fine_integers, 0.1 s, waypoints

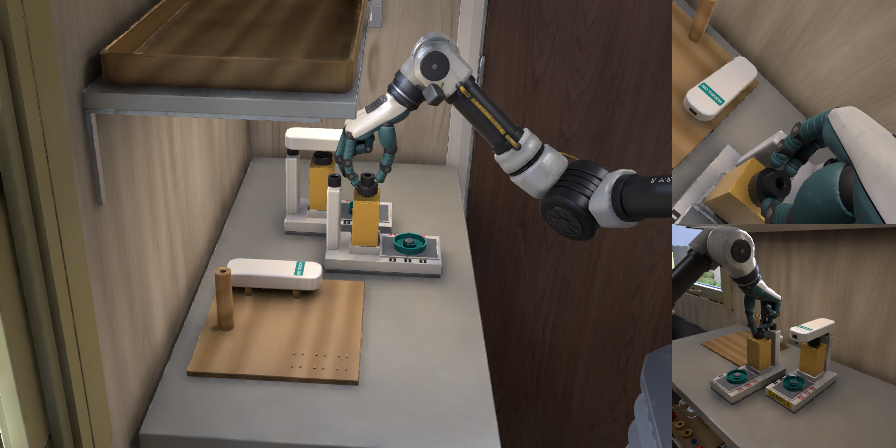R 565 -465 164, -1 -1 -100, 97 26 -1, 26, tips 15 26 124, 24 68 125, 6 67 125, -10 41 63, -22 40 57. Base. Camera 407 745 715, 15 -87 -47, -98 -18 2
56510,-46546,16434,19145,24891,-233,2638,1458,2600,12450,2406,6751,12544,649,6724,12515,-956,4052,6252,-2194,4031,5722,0,0,0

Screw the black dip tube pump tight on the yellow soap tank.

56706,-46510,16434,12542,28814,25,535,1458,3200,12450,2406,6251,12544,649,6224,12516,-956,4052,6652,-2094,3931,5922,0,-17,-5
